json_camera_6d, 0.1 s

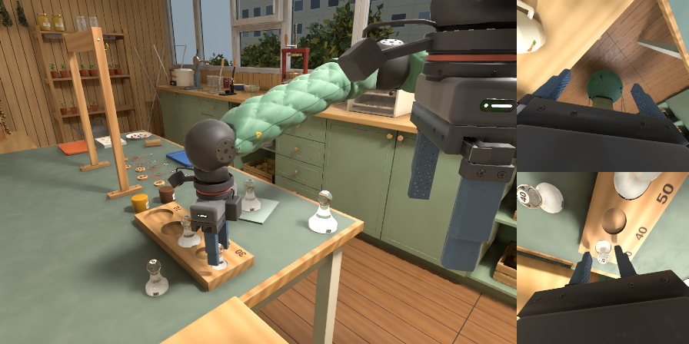R -76 150 580, 1 93 36, 24 -36 90, 42. L 162 38 276, 1 93 36, 24 -36 90, 110. Camera 406, -1 -93 -36
{"right": {"position": [-0.076, 0.150, 0.580], "rotation": [-0.972, -0.079, 0.224, 0.237, -0.356, 0.904], "gripper": 0.042}, "left": {"position": [0.162, 0.038, 0.276], "rotation": [-0.971, -0.079, 0.226, 0.239, -0.355, 0.904], "gripper": 0.110}}

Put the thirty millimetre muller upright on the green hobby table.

{"right": {"position": [-0.077, 0.150, 0.580], "rotation": [-0.972, -0.079, 0.223, 0.237, -0.355, 0.904], "gripper": 0.002}, "left": {"position": [0.162, 0.038, 0.276], "rotation": [-0.971, -0.078, 0.227, 0.240, -0.356, 0.903], "gripper": 0.110}}
